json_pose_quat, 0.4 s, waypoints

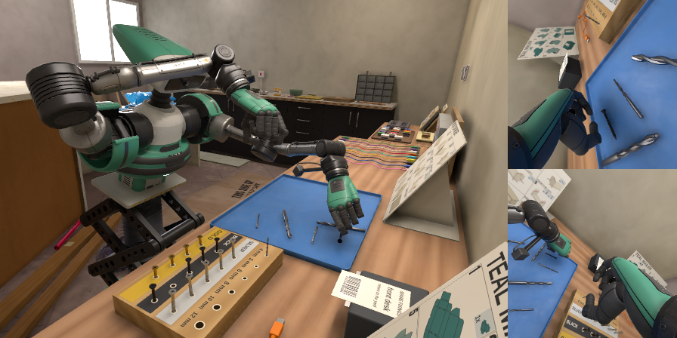R 545 -120 244, 10 -9 -99, 99 -1 10, 14, tips 17 26 106, 17 68 108, 6 43 74, -10 40 66, -21 39 59. L 738 -10 33, 42 7 -90, -21 98 -2, 6, tips 17 -31 106, 18 -62 107, 7 -43 74, -10 -40 66, -22 -39 60. Base. Camera 862 -737 426, -46 83 -32, 87 49 4
{"right": {"position": [0.545, -0.120, 0.244], "rotation": [0.066, 0.710, 0.701, 0.005], "gripper": 0.014, "thumb": [0.017, 0.026, 0.106], "index": [0.017, 0.068, 0.108], "middle": [0.006, 0.043, 0.074], "ring": [-0.010, 0.040, 0.066], "little": [-0.021, 0.039, 0.059]}, "left": {"position": [0.738, -0.010, 0.033], "rotation": [0.220, -0.103, 0.970, 0.015], "gripper": 0.006, "thumb": [0.017, -0.031, 0.106], "index": [0.018, -0.062, 0.107], "middle": [0.007, -0.043, 0.074], "ring": [-0.010, -0.040, 0.066], "little": [-0.022, -0.039, 0.060]}, "base": [0.000, 0.000, 0.000]}

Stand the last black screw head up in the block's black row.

{"right": {"gripper": 0.015, "middle": [0.006, 0.044, 0.074]}, "left": {"position": [0.733, 0.008, 0.036], "rotation": [0.098, -0.336, 0.936, 0.031], "thumb": [0.018, -0.031, 0.105], "index": [0.018, -0.063, 0.107], "middle": [0.006, -0.044, 0.073], "little": [-0.021, -0.039, 0.060]}}
